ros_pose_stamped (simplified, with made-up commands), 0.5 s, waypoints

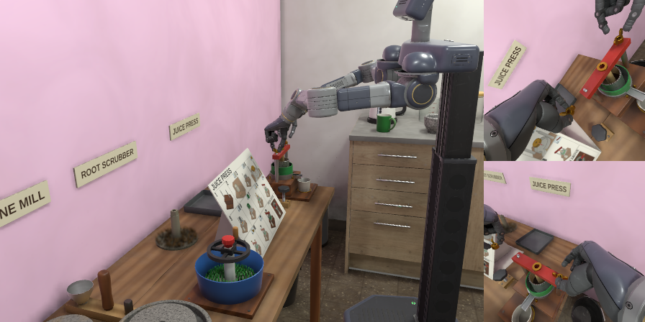R 521 -263 240, 6 54 -84, 100 -3 5, 15, tips 15 26 124, 15 68 125, 7 44 74, -10 40 66, -21 39 59. L 546 -47 239, 6 11 -99, -86 51 1, 6, tips 15 -30 124, 16 -59 126, 7 -44 66, -10 -42 59, -21 -41 53. Base. Camera 400 1637 725, 16 -94 -30, -99 -16 -4
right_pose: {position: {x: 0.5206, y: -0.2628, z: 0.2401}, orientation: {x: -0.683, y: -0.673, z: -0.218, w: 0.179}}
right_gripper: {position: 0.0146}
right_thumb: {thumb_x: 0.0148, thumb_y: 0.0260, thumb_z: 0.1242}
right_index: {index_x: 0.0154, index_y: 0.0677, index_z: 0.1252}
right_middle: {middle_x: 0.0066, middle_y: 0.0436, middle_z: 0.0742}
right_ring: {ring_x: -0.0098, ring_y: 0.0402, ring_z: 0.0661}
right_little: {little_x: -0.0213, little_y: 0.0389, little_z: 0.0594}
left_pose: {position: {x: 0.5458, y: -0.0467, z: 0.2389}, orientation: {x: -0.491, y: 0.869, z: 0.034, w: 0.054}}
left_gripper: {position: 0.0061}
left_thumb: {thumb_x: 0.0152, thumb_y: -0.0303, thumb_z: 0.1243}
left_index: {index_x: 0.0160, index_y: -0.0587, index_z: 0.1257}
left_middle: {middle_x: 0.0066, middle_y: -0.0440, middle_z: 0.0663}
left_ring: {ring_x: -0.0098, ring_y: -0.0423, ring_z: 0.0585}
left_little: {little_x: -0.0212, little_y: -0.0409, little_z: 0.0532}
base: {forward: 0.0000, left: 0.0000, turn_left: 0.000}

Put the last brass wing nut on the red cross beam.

right_pose: {position: {x: 0.5206, y: -0.2625, z: 0.2396}, orientation: {x: -0.683, y: -0.673, z: -0.218, w: 0.178}}
right_gripper: {position: 0.0145}
right_thumb: {thumb_x: 0.0147, thumb_y: 0.0262, thumb_z: 0.1241}
right_index: {index_x: 0.0155, index_y: 0.0680, index_z: 0.1251}
right_middle: {middle_x: 0.0066, middle_y: 0.0437, middle_z: 0.0744}
right_ring: {ring_x: -0.0099, ring_y: 0.0404, ring_z: 0.0657}
right_little: {little_x: -0.0210, little_y: 0.0389, little_z: 0.0594}
left_pose: {position: {x: 0.5510, y: -0.1109, z: 0.2313}, orientation: {x: -0.485, y: 0.872, z: 0.031, w: 0.055}}
left_gripper: {position: 0.0000}
left_thumb: {thumb_x: 0.0163, thumb_y: -0.0360, thumb_z: 0.1229}
left_index: {index_x: 0.0164, index_y: -0.0536, index_z: 0.1241}
left_middle: {middle_x: 0.0066, middle_y: -0.0440, middle_z: 0.0659}
left_ring: {ring_x: -0.0099, ring_y: -0.0422, ring_z: 0.0576}
left_little: {little_x: -0.0212, little_y: -0.0410, little_z: 0.0522}
